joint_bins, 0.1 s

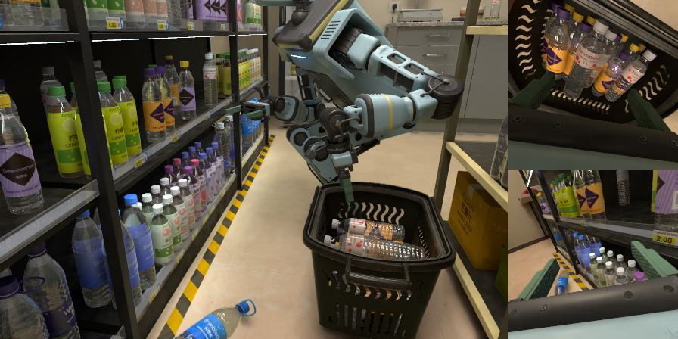R joints 27 2 -36 129 -11 -24 0, 484 20 548, 86 52 -4, 52 -86 1, 110. L joints -8 54 36 125 57 -96 -7, 266 517 412, -21 8 -97, -31 -95 -1, 110. Torso joints 70. Base. Camera 742 1393 843, -21 -91 -35, -97 23 -2

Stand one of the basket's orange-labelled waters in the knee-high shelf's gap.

128 128 128 128 128 128 128 255 127 130 125 127 127 126 127 255 128 128 128 128
